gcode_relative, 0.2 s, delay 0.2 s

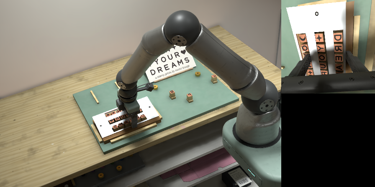R 391 -338 59, 0 -24 -97, 0 97 -24, 84. Base. Camera 726 836 1107, -25 -75 -61, -91 40 -12

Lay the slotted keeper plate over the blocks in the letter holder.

G91 G1 X-0.1 Y0.6 Z2.3 A0.0 B0.0 C0.0 S98.9
